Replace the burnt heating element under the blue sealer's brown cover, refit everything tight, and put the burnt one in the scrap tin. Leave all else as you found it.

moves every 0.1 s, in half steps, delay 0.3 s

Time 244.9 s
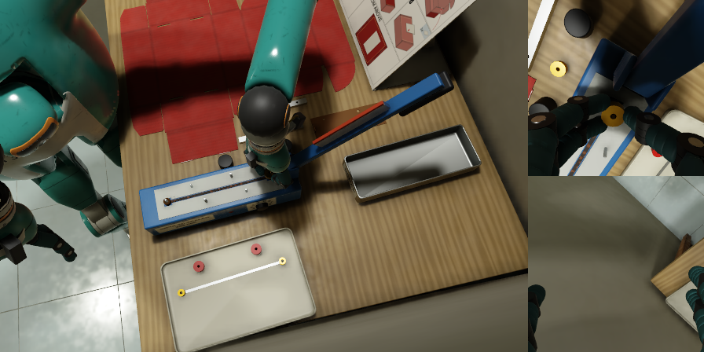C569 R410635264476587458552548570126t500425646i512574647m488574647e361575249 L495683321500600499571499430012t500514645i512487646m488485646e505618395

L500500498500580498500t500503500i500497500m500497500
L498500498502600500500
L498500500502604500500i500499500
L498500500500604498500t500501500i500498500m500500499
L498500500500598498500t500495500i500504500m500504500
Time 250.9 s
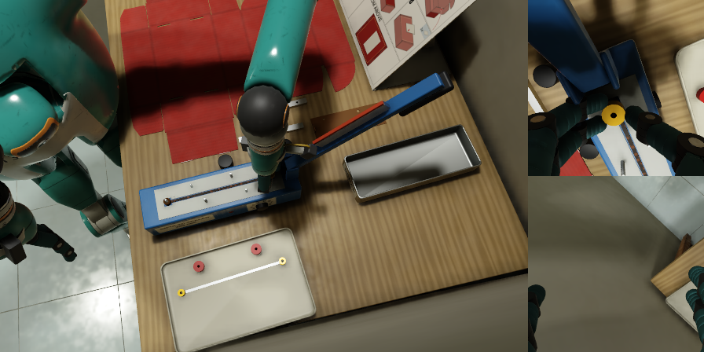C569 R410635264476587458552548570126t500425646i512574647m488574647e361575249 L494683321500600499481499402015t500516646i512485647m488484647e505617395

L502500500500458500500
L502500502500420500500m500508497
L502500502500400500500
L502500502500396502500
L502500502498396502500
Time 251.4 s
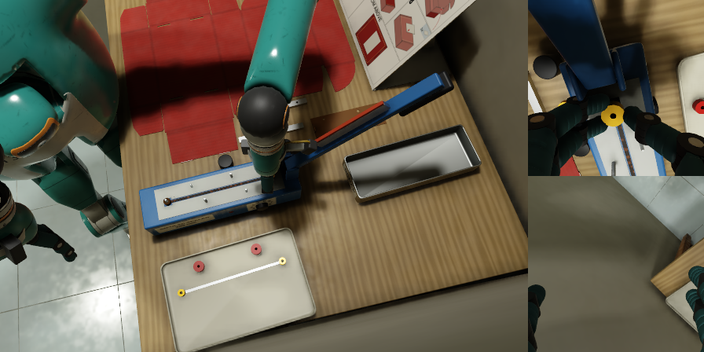C569 R410635264476587458552548570126t500425646i512574647m488574647e361575249 L494683321500600499503499400012t500514645i512486646m488485646e505617395

L502500502498402500500t500492497i500505498m500506498
L502500502500436500500t500497499i500502499m500502499
L500500500500482500500t500501500i500499500m500499500e500494498
L500500500500538500500t500502500i500498500m500498500
L500500500500580500500t500503500i500497500m500497500
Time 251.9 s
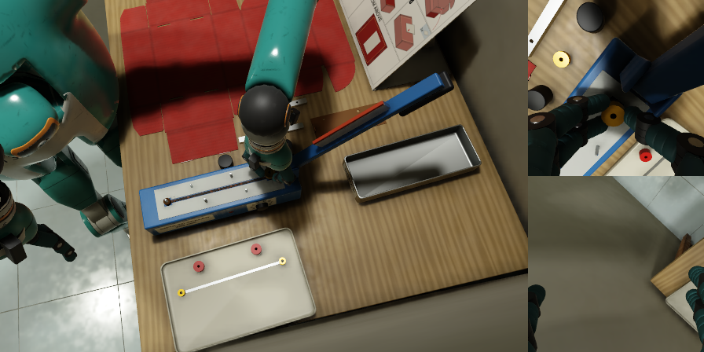C569 R410635264476587458552548570126t500425646i512574647m488574647e361575249 L495683321500600499581499441012t500515645i512486646m488486646e505619395

L498500498502600498500
L498498498502604498500i500499500
L496500498500604500500t500502500i500499500
L498500500500598500500t500496500i500503500m500504500
L498500500500564500500t500495500i500504500
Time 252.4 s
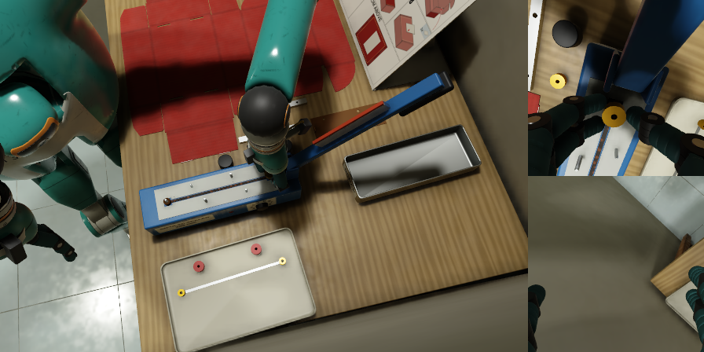C569 R410635264476587458552548570126t500425646i512574647m488574647e361575249 L494683321501600500529500404019t500518646i512483646m488482646e505618395

L500500500500518500500t500495500m500504500
L500500500500464500500t500500499i500504500m500505500
L502500500500420500500t500497499i500501500m500502500
L502500500500400500500t500492497i500504498m500504498
L502500500498394500500t500487495i500506497m500506497e500496500
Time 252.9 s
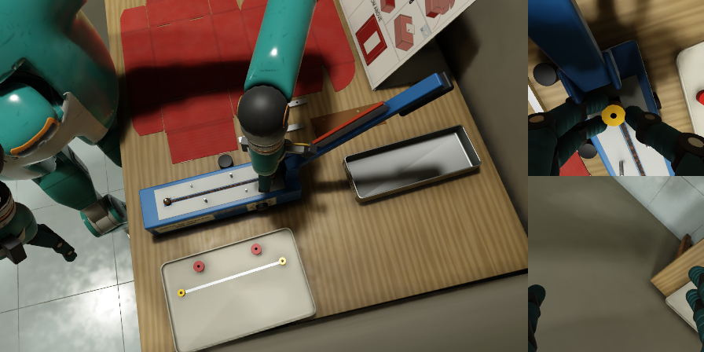C569 R410635264476587458552548570126t500425646i512574647m488574647e361575249 L494683321500600500494500400014t500516646i512486647m488485647e505617395

L502500502498396502500i500507497m500507497
L502500502498402502500t500492497i500505498m500505498
L502500502500436500500t500498500i500502500m500502500
L500500500500482500500t500502500i500499500m500499500
L500500500500538500500t500503500i500498500m500498500
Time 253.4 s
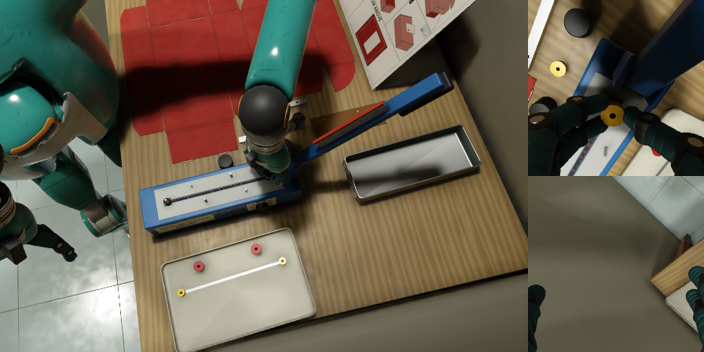C569 R410635264476587458552548570126t500425646i512574647m488574647e361575249 L495683321500600499571499430011t500514645i512486646m488486646e505617395

L500500500502580500500t500504500i500496500m500497500
L498500498502600498500m500497500
L496500498500604498500i500498500
L498500498500604500500t500501500
L498500500502596500500t500495500i500504500m500505500
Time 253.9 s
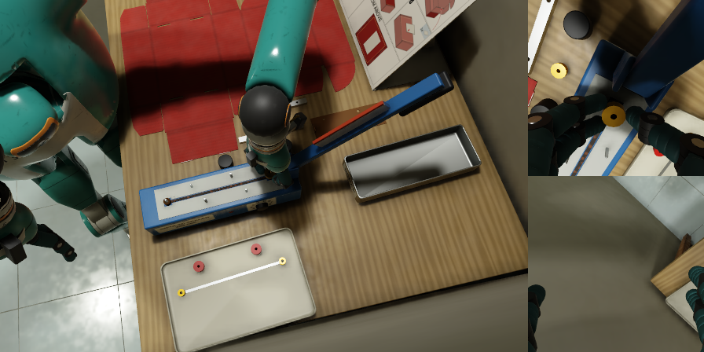C569 R410635264476587458552548570126t500425646i512574647m488574647e361575249 L495683321500600500547500412019t500519646i512482646m488482647e505618395

L498500500500562500500
L500500500500520500500t500495500i500504500m500505500
L502500500500464500500t500499500i500505500m500501500
L502500500500418500500t500496499i500502500m500503499
L502500500498398500500t500492497i500504499m500506498e500496502
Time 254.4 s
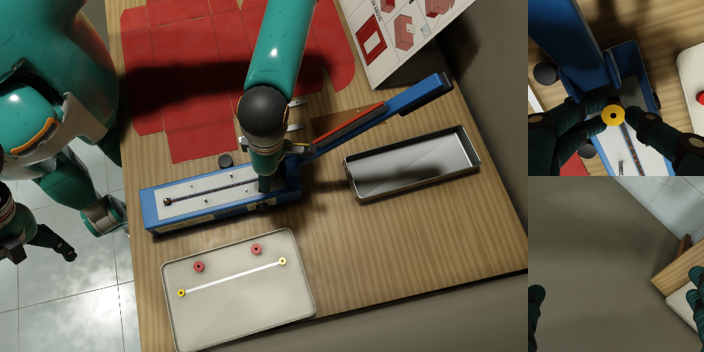C569 R410635264476587458552548570126t500425646i512574647m488574647e361575249 L494683321500600500483500401014t500516646i512485647m488485647e505617395

L502500502498396500500t500488495i500506497m500509497
L502500502500396502500i500507497
L502502502500404502500t500492497i500505498m500507498
L500500502500438500500t500498499i500501500m500502499
L500500500500480500500t500501500i500499500m500499500
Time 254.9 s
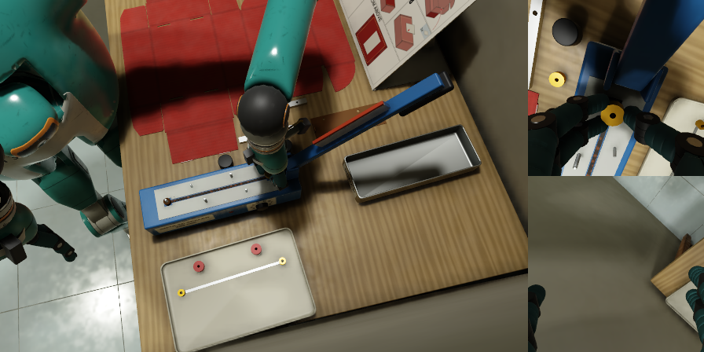C569 R410635264476587458552548570126t500425646i512574647m488574647e361575249 L495683321500600500565499424011t500514645i512486646m488486647e505618395

L500500500500536500500t500503500i500497500m500497500
L500500500500580500500t500503500i500496500m500496500
L498500498500600500500t500504500i500496500m500496500
L498500498500604498500
L498500498500604498500m500499500
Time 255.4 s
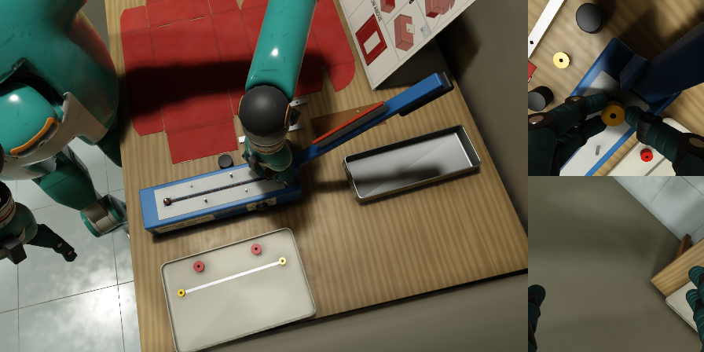C569 R410635264476587458552548570126t500425646i512574647m488574647e361575249 L495683321500600500570499429016t500517646i512484647m488484647e505618395

L498500500502598498500t500495500i500505500m500506500
L498500500502564500500
L498500500500522500500t500494500i500505500m500506500
L500500500498474500500t500499500i500505500
L502500500500442500500t500497499i500502499m500503499e500494500
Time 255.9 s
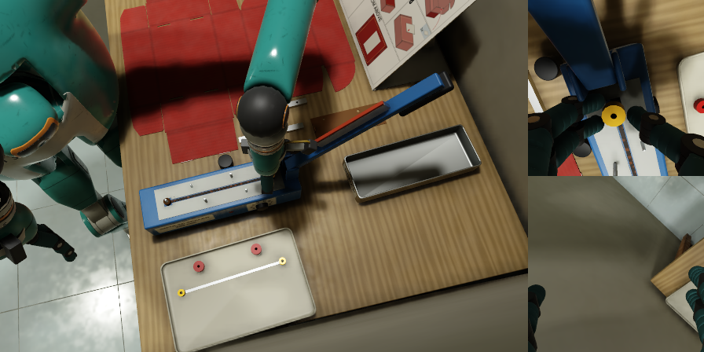C569 R410635264476587458552548570126t500425646i512574647m488574647e361575249 L494683321501600500487500401017t500517646i512483647m488483647e505618395

L502500500500428502500t500493497i500504498m500506497
L502500500500424502500t500490496i500505498m500507497
L502502502500424500500i500506498m500507497
L502500502500430500500t500490496i500507497m500508497
L500500500500458500500t500489496
